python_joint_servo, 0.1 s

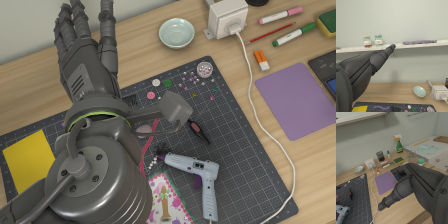R joints 63 43 -50 118 -114 63 -95, 508 -29 1000, -8 77 -64, 100 3 -9, 81, tips 13 -10 103, 18 89 104, 3 90 105, -11 90 102, -24 88 86. L joints 44 125 -20 138 58 -64 121, 409 431 1161, 73 2 -68, -33 -86 -39, 28, tips 57 -80 65, 22 -118 84, 3 -125 90, -14 -119 85, -31 -99 77. Torso joints 616. Camera 226 272 1486, 36 20 -91, 38 -92 -5
right.servo_j([1.094, 0.747, -0.864, 2.067, -1.997, 1.108, -1.664])
right.gripper.move(0.081)
right.move_thumb(0.013, -0.010, 0.103)
right.move_index(0.018, 0.089, 0.104)
right.move_middle(0.003, 0.090, 0.105)
right.move_ring(-0.011, 0.090, 0.102)
right.move_little(-0.024, 0.088, 0.086)
left.servo_j([0.773, 2.190, -0.345, 2.401, 1.021, -1.110, 2.118])
left.gripper.move(0.028)
left.move_thumb(0.057, -0.080, 0.065)
left.move_index(0.022, -0.118, 0.084)
left.move_middle(0.003, -0.125, 0.090)
left.move_ring(-0.014, -0.119, 0.085)
left.move_little(-0.031, -0.099, 0.077)
torso.move(0.616)

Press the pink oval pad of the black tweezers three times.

left.gripper.move(0.023)
left.move_thumb(0.050, -0.081, 0.067)
left.move_index(0.019, -0.107, 0.093)
left.move_middle(0.003, -0.117, 0.095)
left.move_ring(-0.014, -0.116, 0.087)
left.move_little(-0.033, -0.100, 0.076)
